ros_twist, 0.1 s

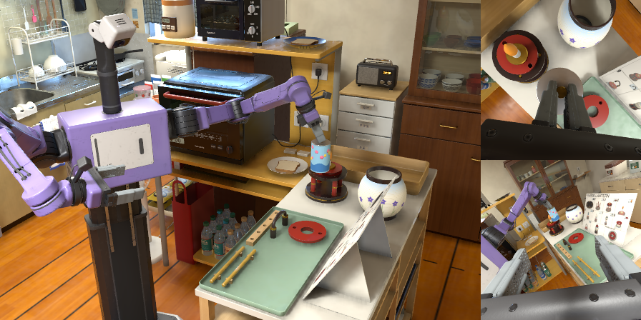R 545 -101 437, -18 97 -15, 96 13 -24, 94. L 292 687 306, 16 39 -91, 93 -37 1, 15. Base. Camera 1677 -392 1000, -80 43 -41, 48 88 -2

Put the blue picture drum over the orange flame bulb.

right_twist: {linear: {x: 0.000, y: 0.000, z: 0.000}, angular: {x: 0.00, y: 0.00, z: 0.00}}
right_gripper: {position: 0.094}
left_twist: {linear: {x: -0.131, y: 0.158, z: 0.101}, angular: {x: 0.03, y: 0.01, z: 0.60}}
left_gripper: {position: 0.000}
cmd_vel: {linear: {x: 0.000, y: 0.000}, angular: {z: 0.00}}
